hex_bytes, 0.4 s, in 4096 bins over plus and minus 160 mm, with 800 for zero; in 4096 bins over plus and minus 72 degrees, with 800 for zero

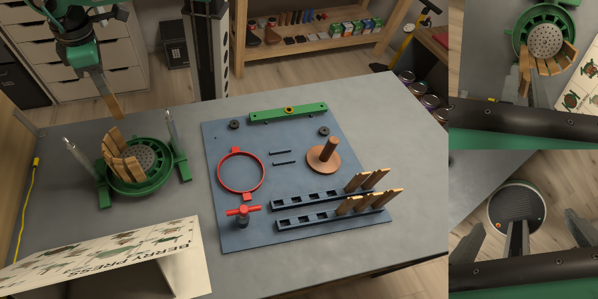R -378 354 667, 0 100 0, -95 0 30, 110. L -278 393 445, 0 100 1, 35 1 -94, 13. Base. Camera 684, -1 83 56, 100 2 0

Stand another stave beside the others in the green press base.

80080080080080080000081080BA26800800800EFA800800800
